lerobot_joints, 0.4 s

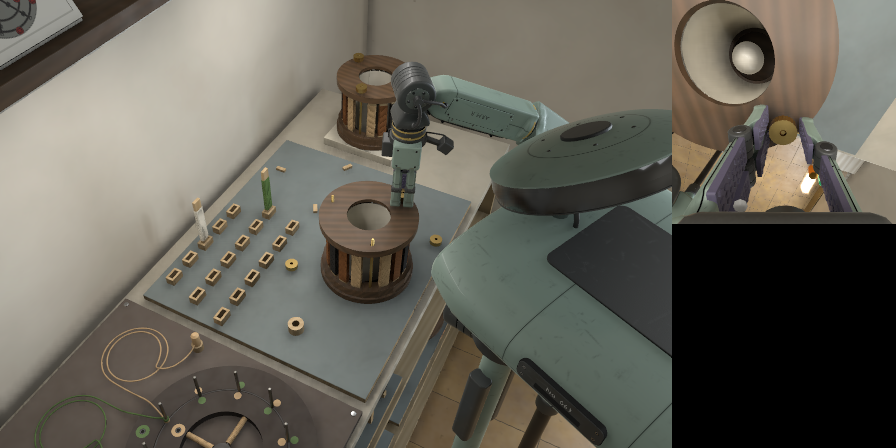R joints 77 107 -48 122 -50 113 -166, 512 -55 1061, 0 0 -100, 72 -69 0, 31. Torso joints 601. Base. Camera -141 603 1916, 56 -42 -72, -60 -80 0
{"j1.pos": 76.7, "j2.pos": 106.8, "j3.pos": -47.9, "j4.pos": 122.2, "j5.pos": -50.4, "j6.pos": 112.9, "j7.pos": -165.9, "grip.pos": 26, "t1.pos": 601.5, "forward.pos": 0.0, "left.pos": 0.0, "turn_left.pos": 0.0}

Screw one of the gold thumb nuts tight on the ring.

{"j1.pos": 78.6, "j2.pos": 108.8, "j3.pos": -48.7, "j4.pos": 122.2, "j5.pos": -49.5, "j6.pos": 110.9, "j7.pos": -159.1, "grip.pos": 18, "t1.pos": 600.9, "forward.pos": -0.2, "left.pos": -0.2, "turn_left.pos": 0.0}
